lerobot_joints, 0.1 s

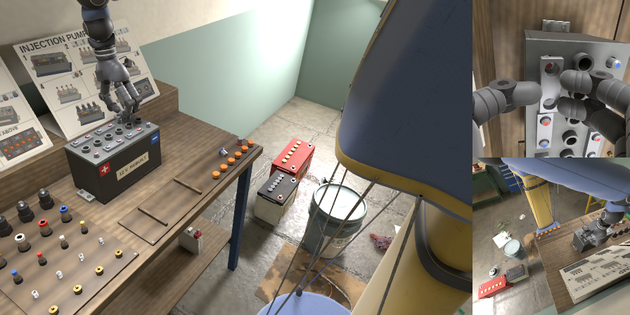R joints 92 13 -115 74 -71 19 -21, 832 -4 1005, -20 2 -98, -97 12 20, 15, tips 0 -20 158, 15 17 160, -15 17 160. Torso joints 914. Base. Camera 167 704 1565, 28 -74 -61, -91 -41 9
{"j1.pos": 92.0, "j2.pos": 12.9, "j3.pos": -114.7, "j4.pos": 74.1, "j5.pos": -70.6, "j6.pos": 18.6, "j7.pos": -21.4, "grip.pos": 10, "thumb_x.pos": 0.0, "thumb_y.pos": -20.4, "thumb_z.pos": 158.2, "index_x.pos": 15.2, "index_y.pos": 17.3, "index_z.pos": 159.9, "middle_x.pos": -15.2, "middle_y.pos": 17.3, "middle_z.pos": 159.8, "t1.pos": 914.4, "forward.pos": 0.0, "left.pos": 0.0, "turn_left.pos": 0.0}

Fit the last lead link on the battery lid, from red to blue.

{"j1.pos": 91.5, "j2.pos": 12.6, "j3.pos": -115.0, "j4.pos": 74.0, "j5.pos": -70.1, "j6.pos": 17.3, "j7.pos": -21.0, "grip.pos": 0, "thumb_x.pos": 0.0, "thumb_y.pos": -15.6, "thumb_z.pos": 155.9, "index_x.pos": 15.2, "index_y.pos": 13.5, "index_z.pos": 158.1, "middle_x.pos": -15.2, "middle_y.pos": 13.2, "middle_z.pos": 158.1, "t1.pos": 914.4, "forward.pos": 0.0, "left.pos": 0.0, "turn_left.pos": 0.0}
